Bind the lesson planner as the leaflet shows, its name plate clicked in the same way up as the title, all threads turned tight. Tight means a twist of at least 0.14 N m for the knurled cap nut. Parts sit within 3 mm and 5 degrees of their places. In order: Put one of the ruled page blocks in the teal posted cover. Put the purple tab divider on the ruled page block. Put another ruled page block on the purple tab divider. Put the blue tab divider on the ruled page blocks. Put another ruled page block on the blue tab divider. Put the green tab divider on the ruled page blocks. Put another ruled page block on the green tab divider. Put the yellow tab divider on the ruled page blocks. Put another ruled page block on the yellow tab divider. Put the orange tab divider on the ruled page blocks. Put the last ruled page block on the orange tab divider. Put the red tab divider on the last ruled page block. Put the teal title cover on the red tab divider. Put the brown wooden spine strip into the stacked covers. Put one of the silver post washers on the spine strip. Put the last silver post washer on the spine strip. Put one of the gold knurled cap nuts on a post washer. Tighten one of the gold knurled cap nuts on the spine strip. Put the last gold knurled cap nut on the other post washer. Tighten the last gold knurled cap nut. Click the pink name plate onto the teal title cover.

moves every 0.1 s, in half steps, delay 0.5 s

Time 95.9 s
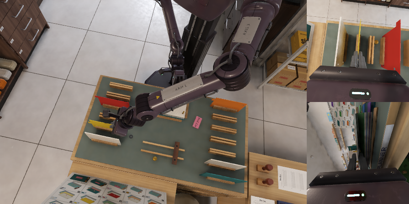C566 R548734362502508400501600508010e526682490 L470722321451587510519500598001e567623334

R486448533498500500516 L532402502502500500500e543440483
R486444523492494501500e477486536 L553418512510498503500
R487450517486490505500e466494526 L573438523522496506500
R485462509483486507500e457500511 L586462534530494506500
R486470503481484507500e454502497 L589478542535492509500
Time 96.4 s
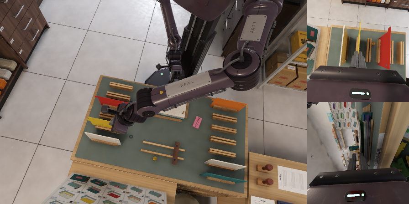C566 R544731371502509400501600509010e521679501 L471706321451587510519500598001e575612330

R486476501481484507500 L589488546537492509500
R488480501481484507500 L587492546535492509500
R486482501481482507500 L583496544535492509500
R486482503481482507500 L577500542537492509500
R486482503481484509500 L571504539537492509500
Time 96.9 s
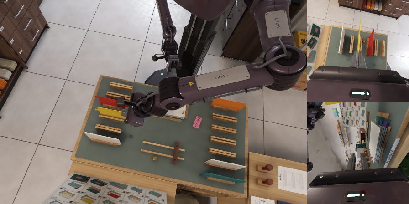C566 R540719375510499401497600499026e512677507 L489688326447582521515484598001e600607326

R488482501481484509500 L568508537535492509500
R488482503481484507500 L564512537535492509500
R486482503481484507500 L562514536535492509500
R486482503481482507500 L562514534535492509500
R488482503481482507500 L562512532535492509500
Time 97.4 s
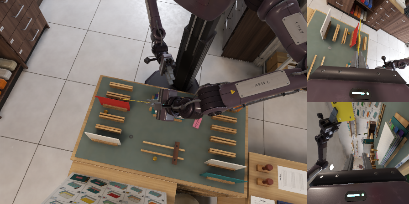C566 R537714375525485404493598483026e502678504 L510687336439568540510456589001e622612330

R486482503481484507500 L560512532535492511500
R488484505483486507500 L558512530533492510500
R490488503488488505500 L544510523526494506500
R494490504492492503500 L529506516516496503500
R496494504496496502500 L513502511508498503500
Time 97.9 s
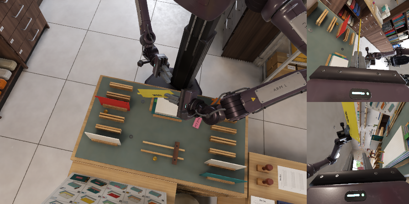C566 R534709375541471413490593464026e492678498 L528690345430546554508430571001e638616338

hold
hold
L500498502
R502498500
R509494493
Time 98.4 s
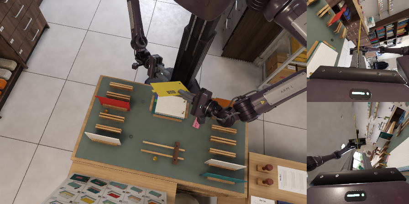C566 R531705375553463423490587451026e484677491 L541693352424526559510414550001e645618343

R513490485
R520484473
R524482468
R524484472
R517486481
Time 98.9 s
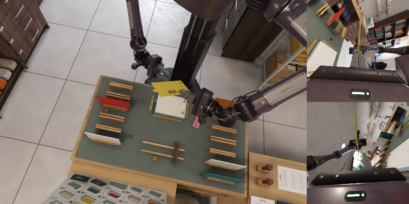C566 R531705374553463424490587451026e484677491 L542693352424525559510414549001e645618343

R509492491
hold
hold
R498498504498500502474
R500498504
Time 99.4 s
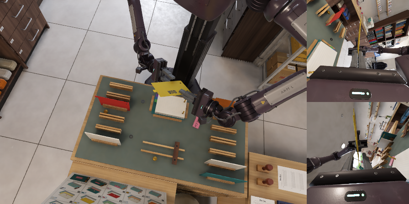C566 R537701367553463424490587451026e487679486 L542693352424525559510414549001e645618343

R500500504500500500500
hold
hold
hold
L500498504500500500525
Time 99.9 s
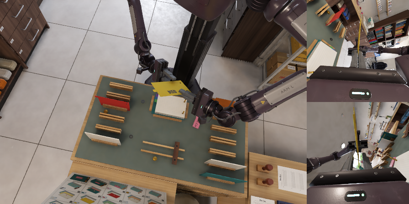C566 R537701366553463424490586450026e486679485 L542693352424525559510414549001e645618343

hold
R500498502
hold
L500500502
hold
L502498502
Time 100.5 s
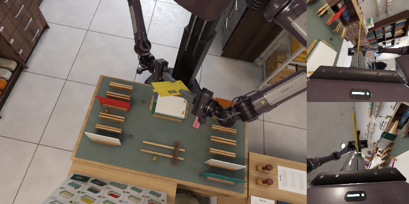C566 R537701366553463424490586451000e487679485 L542693352424525560510414549001e645618343

L510494495
R500500506 L523490486
R493506514500502500500 L538488475496502498500
R490514521504504498500 L546488471490506495500
R499524514510512495500 L533494480483512491500
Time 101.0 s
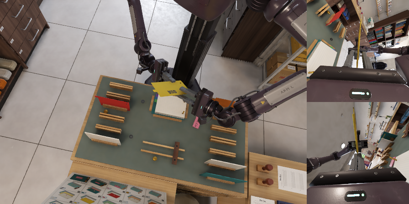C566 R537701366553463424490586451000e487679485 L542693352424525560510414549025e645618343

R512532501517520491500 L516502495479518486500
R519536491521524487500 L510506503475520486500
R521536487523524488500 L510508503475520486500
R523536488525524488500 L508508503475520486500
R523536490523526490500 L508506501475518486500
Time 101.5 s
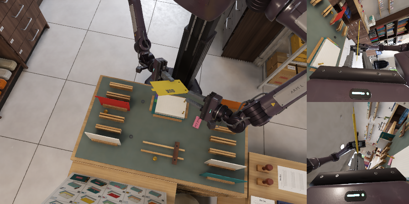C566 R536704369549465420489589455000e488679489 L551691345427532561509417555025e648614346

R523536492523526490500 L510506501475518486500e487488487
R523534492523524490500 L510506503475520486500
R523534492523524490500 L508506501475520486500
R521534491521522489500 L510506501477516486500
R516526495517518491500 L506504498483512491500
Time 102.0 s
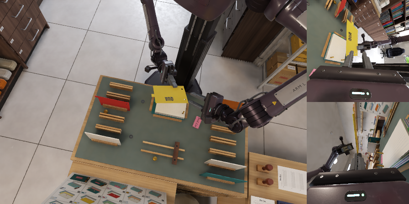C566 R541714365528478407492596475000e502681493 L553693345442553563510429570025e646614344

R510514499510512495500 L504502500488508493500
R504506500 L502500504494504496500
L500498504
R500498502500500500500
hold
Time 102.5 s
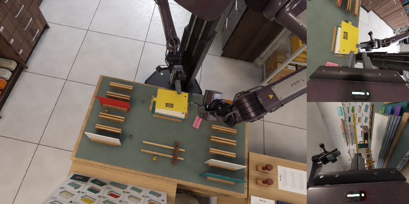C566 R548724362504497400499600497000e523681493 L556695344461573556516445582025e643611341

hold
R500504504
R500510504
R500514502
R502514502
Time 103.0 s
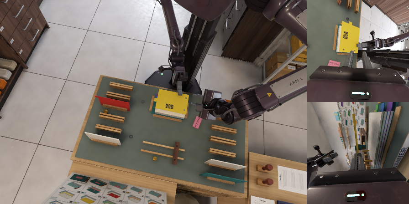C566 R548725362502500400500600500000e525681493 L556696344463575555516447583025e642611340

R500514502
R500514504 L500498502
R500512504 L509500491496500502500
R500510502 L518502475492500503500
R500506502 L533504452484500503500
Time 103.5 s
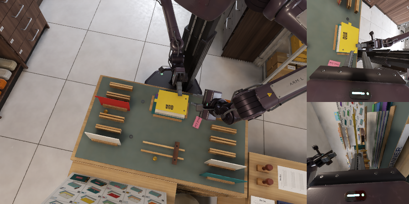C566 R548728362502500400500600500000e525682491 L556696344463575555516447583025e642611340

L547506433478500504500
L554508422475500506500
L554508420475500506500
L554506420475500506500
L554506420474500506500
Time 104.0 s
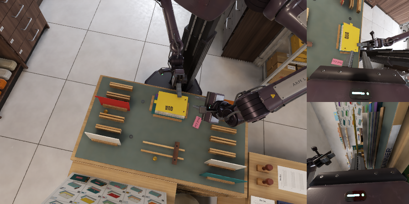C566 R548731362502500400500600500000e526682489 L560696337462578550517453587025e644611342

L554508420474500506500
L554506420476500504500
L554506420476500504500
L554506418474498506500
L554508422474498506500
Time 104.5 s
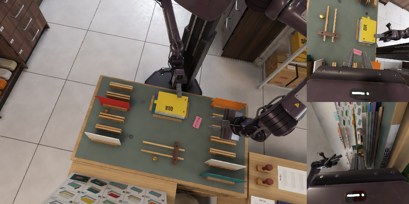C566 R548731362502500400500600500000e526682489 L575699314456585531519475595025e650611347

L551512427474500506500
L544526441476500504500
L539540457480500505500
L526540478484500503500
L515532493488498501500
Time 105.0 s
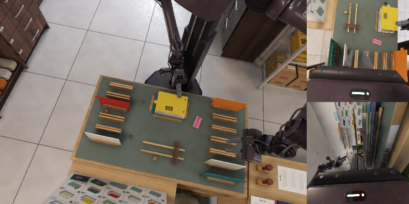C566 R548731362502500400500600500000e526682489 L590701291451587510520499598025e652611349

L506516500494498502500
hold
hold
R500498502
hold
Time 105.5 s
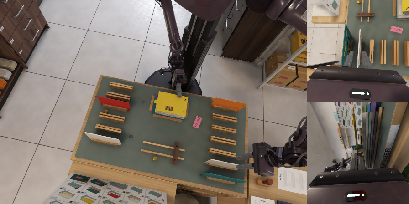C566 R548731362502500400500600500000e526682489 L599710281448586497520516597025e652612349

hold
R500502502504500498500 L498508504504500498500
R500506504510500499500 L498520504510500497500
R500508504512500499500 L498532504516500497500
R500508502510500497500 L500540502520500497500
L500536502516500497500
L500524504512500497500
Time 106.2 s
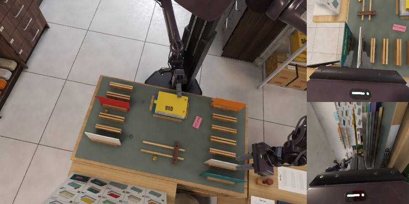C566 R548731362502500400500600500000e526682490 L600712280448585495519517597025e651612348

L502510504
hold
hold
R500498504500500500510 L500496504500500500474
R500500502500500500508
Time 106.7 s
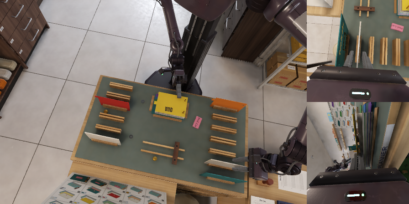C566 R548733362502508400502600508000e526682491 L599720280450586507520503598025e642616341

hold
hold
hold
hold
R498498504 L500496502
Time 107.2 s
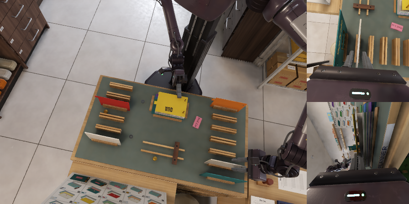C566 R549733362502508400502600508000e526682491 L600722280451586510520500598025e640617339

R493498516 L500480504
R486496529 L498458504
R481492543 L494430506
R479484549 L487408507
R481466543 L479396509
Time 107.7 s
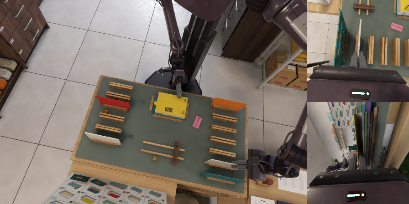C566 R549733362502508400502600508007e526682491 L599722280451586510520500598003e640617339

R486448533498500502519 L469400516502500500500
R488444523494494504500 L451418539512498503500
R487450517488488505500 L439440562522496506500
R483462509484486505500 L432464579530494508500
R484472505481484507500 L430480589531492508500
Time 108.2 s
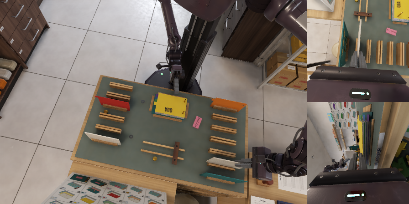C566 R545731370502508400502600508007e523680499 L598708281451587509519500598003e645613343

R486478503481484507500 L429486593533492508500
R488480501481484507500 L431486593535492509500
R488482501481484507500 L433490592535492511500
R488482501481484507500 L436496588535490511500
R488482501481482509500 L442502582537490511500
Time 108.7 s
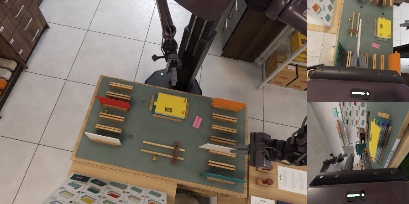C566 R541719375509501400498600501026e514677508 L585689293448583520516487598003e649610346

R488482501481482509500 L446508578537490511500
R486482501481484507500 L449512575535492511500
R486484503481484507500 L451512573535492511500
R488482503481484507500 L451514571537490511500
R488482503481484507500 L451514571537490509500
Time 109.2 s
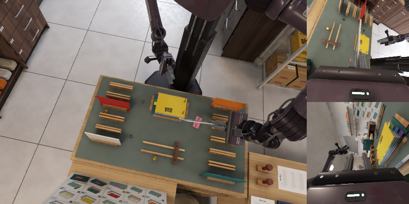C566 R537713375526484405492598481026e500678503 L565687319439567542510454588003e651611348

R488482503481484507500 L453514569535490509500e483510485
R488486503483484507500 L455512565533490510500e477512482
R490488503488488505500 L464508550526492508500
R494490504492492503500 L479506537518496505500
R498496504496496502500 L491502519508498503500
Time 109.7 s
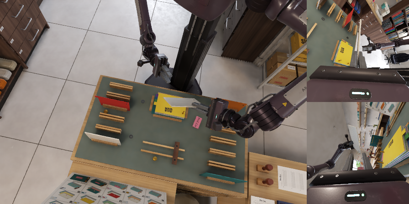C566 R533708375542470414490592463026e490678496 L551691338430544556509427568003e648614345

R500498502498498502500
hold
hold
hold
hold
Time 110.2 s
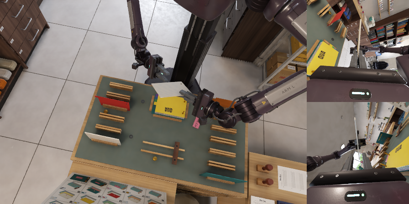C566 R531705375552463423490587451026e484676491 L541693351424525560510414549003e644617342

R506494494
R513488485
R522484473
R524482468500502498500
R522484471
R515488481
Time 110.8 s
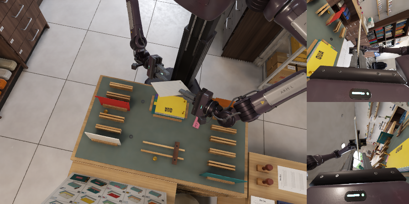C566 R531705375553463424490587451026e484677490 L541693352424525560510413549003e644617342

R507492492
hold
R500500504
R500500504498500500474
hold
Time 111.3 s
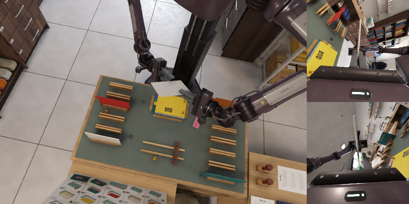C566 R536702367552462423491587451026e487679486 L542693351424525560510413549003e644617342

hold
hold
hold
hold
hold
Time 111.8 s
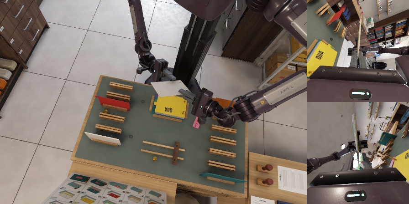C566 R537701366552462423490586451026e487679485 L541693352424525560510414549003e644617342

hold
L500498502500500500523
hold
R500498504500500500500
hold
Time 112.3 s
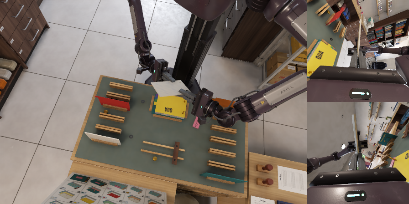C566 R537701366552462423490586451003e487679485 L541693352424525560510413549003e644617342

L500498504
R500498502
L502498502
L510496495
R500500504 L523492486
R495506514500502500500 L538488475496502498500
R490516521504504498500 L546488469490506495500
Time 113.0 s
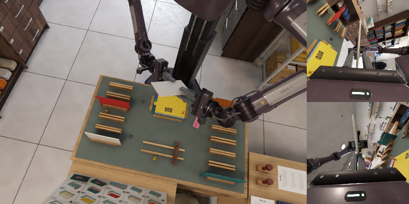C566 R537701366552462423490587451003e487679485 L541693352424525560510413549026e644617342

R499524514510512495500 L533494482482512493500
R512530501517520491500 L518502497479518488500
R519534491521524489500 L510506503475520486500
R521536489523524490500 L508508501475520486500
R523534488525524488500 L510508503475520486500
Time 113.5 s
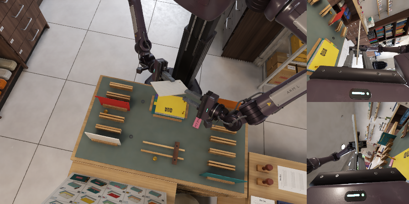C566 R536702368551463423490587452003e487679486 L548692347425527560509414551026e647615344

R523534488523524488500 L510508503475518486500
R523534490523524490500 L510506503475518486500
R523536492523524490500 L510506501475520486500
R523534492523524490500 L508506499475520486500
R521532493521522489500 L508506499477516486500
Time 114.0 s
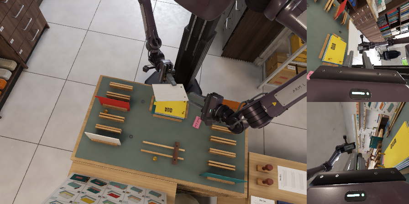C566 R541713366530476408491596473003e502681493 L553693345441550563511427568026e646613343

R514524495517518491500 L506504500483512491500
R510516497510512495500 L504502502488508493500
L502500502494504496500
L500498504
R500498504500500500500
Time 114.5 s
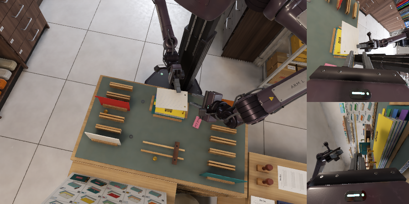C566 R547722362507495400498600495003e521681493 L556695344459571557515443581026e643612341

hold
hold
R500504502
R500510502
R500512504
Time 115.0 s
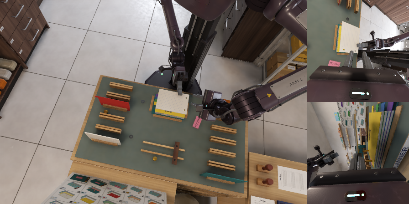C566 R548725362501500400500600500003e525681493 L556696344463575555516447583026e642611340

R500514504
R500514504
R500512504 L502498504
R500512502 L518500507498500502500
R500512502 L537502509496500502500
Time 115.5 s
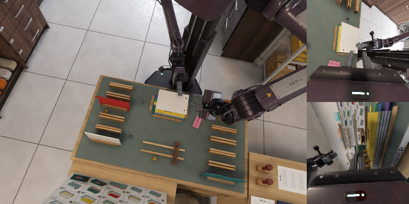C566 R548726362501500400500600500003e525681492 L556696344463575555516447583026e642611340

L565506513492500503500
L589510516488500503500
L601510519488500503500e569504575
L601510521490500503500e562508583
L599510519490500503500e554502584
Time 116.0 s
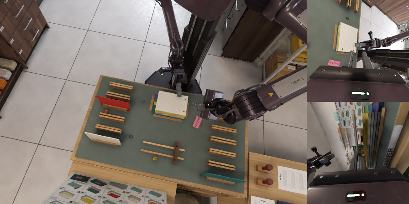C566 R548730362501500400500600500003e526682490 L559696344463575555517448584026e643611341

L599510519488500503500
L599512519488498503500
L595514519488498503500
L583528514488500503500
L568542509486500503500e513494543
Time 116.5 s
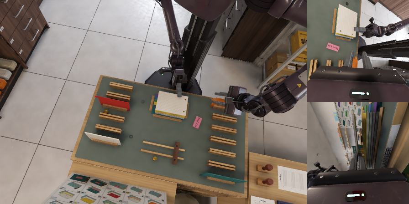C566 R548731362501500400500600500003e526682490 L587699348459579546518458589026e663612364

L542544503488500503500e506500523
L522536502490500501500e501502510
L508522503
hold
hold
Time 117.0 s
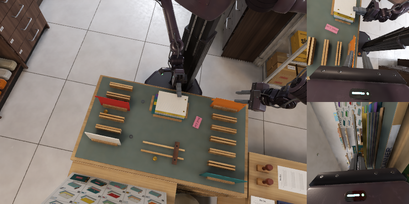C566 R548731362501500400500600500003e526682490 L611706352456582535519470593026e671608383

hold
L500498502
hold
L498498500
hold
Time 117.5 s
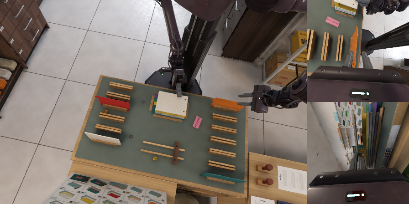C566 R548731362501500400500600500003e526682490 L614712352455584532519474595026e671609384

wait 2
R500502502504500500500 L500504504496500502500
R500506502508500499500e508496505 L500510504492500501500
R500506504510500497500e510494507 L500520502484500503500
R500504504510500499500 L502530502478500504500
R500502504506500500500 L502534504476500504500
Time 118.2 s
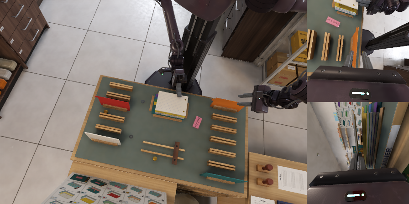C566 R548731362501500400500600500003e526682490 L613711351455584532519474595026e671609384

L500530502476500504500e506510534
L500522502480500503500
L500514502488500503500
L500506502494500502500
hold
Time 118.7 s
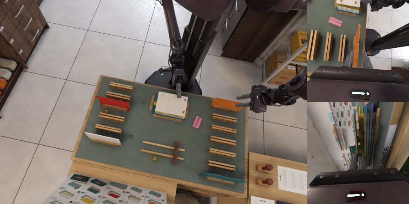C566 R548732362501508400501600508003e527681491 L614718351453586519520489597026e672609389

hold
R500500504502500500510 L500498502500500500474
R500500504502500500507
hold
hold
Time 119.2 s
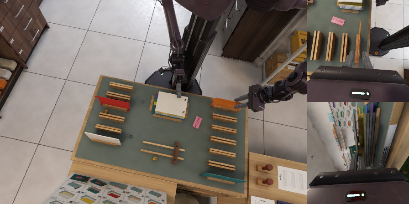C566 R548732362501508400501600508003e527681491 L614722351451587510520500598026e673610394

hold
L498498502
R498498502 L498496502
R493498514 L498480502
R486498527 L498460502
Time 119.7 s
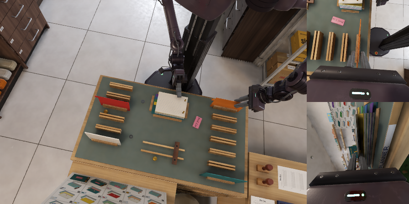C566 R548733362501509400501600509010e527681492 L614722351451587510520500598002e673610394

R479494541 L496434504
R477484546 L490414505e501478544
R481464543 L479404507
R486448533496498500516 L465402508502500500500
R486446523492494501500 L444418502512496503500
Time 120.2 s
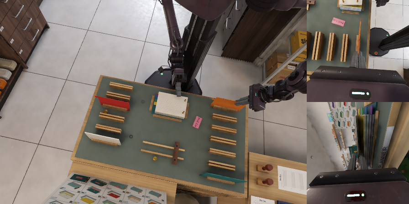C566 R547732365501509400501600509010e526680494 L614718351451587510520500598001e673608396

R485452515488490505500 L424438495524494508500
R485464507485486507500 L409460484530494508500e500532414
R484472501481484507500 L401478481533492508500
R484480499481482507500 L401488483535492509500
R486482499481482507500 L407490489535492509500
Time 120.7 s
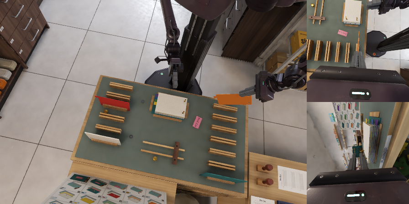C566 R542722375503506400501600506010e520677507 L606694352451586512519497598000e673603404

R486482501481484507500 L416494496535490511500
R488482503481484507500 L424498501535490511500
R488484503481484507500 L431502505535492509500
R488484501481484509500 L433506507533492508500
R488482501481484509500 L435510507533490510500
